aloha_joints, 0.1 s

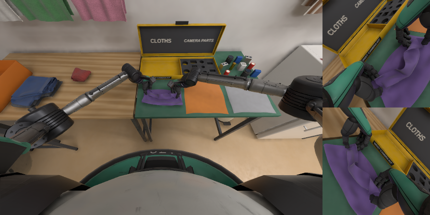R joints 68 39 -94 90 52 -47 44, 498 -88 19, -17 0 -99, 91 38 -16, 26, tips 15 26 124, 21 67 125, 4 67 125, -13 68 121, -27 70 109. L joints 45 30 -59 83 41 -60 24, 527 87 20, -16 1 -99, -92 37 15, 26, tips 15 -26 124, 21 -67 126, 4 -68 125, -13 -68 122, -27 -70 109. Torso joints 327. Base. Head 0 57. Camera 90 0 567, 50 0 -87, 0 -100 0
[0.778, 0.516, -1.021, 1.452, 0.716, -1.055, 0.422, 0.27, 0.015, -0.026, 0.124, 0.021, -0.067, 0.126, 0.004, -0.068, 0.125, -0.013, -0.068, 0.122, -0.027, -0.070, 0.109, 1.188, 0.672, -1.645, 1.578, 0.914, -0.822, 0.772, 0.27, 0.015, 0.026, 0.124, 0.021, 0.067, 0.125, 0.004, 0.067, 0.125, -0.013, 0.068, 0.121, -0.027, 0.070, 0.109, 0.327, 0.000, 0.000, 0.000, 0.001, 0.999]

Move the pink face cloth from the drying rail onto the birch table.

[0.768, 0.525, -1.022, 1.466, 0.678, -1.023, 0.435, 0.27, 0.015, -0.026, 0.124, 0.021, -0.067, 0.126, 0.004, -0.067, 0.125, -0.013, -0.067, 0.122, -0.027, -0.070, 0.110, 1.178, 0.682, -1.644, 1.593, 0.841, -0.800, 0.812, 0.27, 0.015, 0.026, 0.124, 0.021, 0.067, 0.125, 0.004, 0.068, 0.125, -0.013, 0.068, 0.122, -0.027, 0.070, 0.110, 0.327, 0.000, 0.000, 0.000, 0.001, 0.999]
